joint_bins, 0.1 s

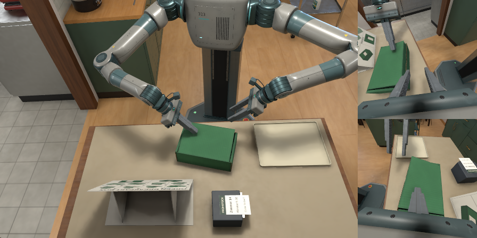R joints 73 34 -78 101 -84 60 -31, 600 9 127, -2 64 -77, 100 3 0, 0. L joints 89 63 -100 125 -73 44 -39, 488 159 146, 3 -67 -74, -100 -3 -1, 50. Torso joints 742. Base. Camera 1316 252 1138, -58 -25 -77, -28 96 -10

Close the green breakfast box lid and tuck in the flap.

126 128 127 127 126 126 127 3 129 129 132 119 132 138 109 99 128 128 128 128
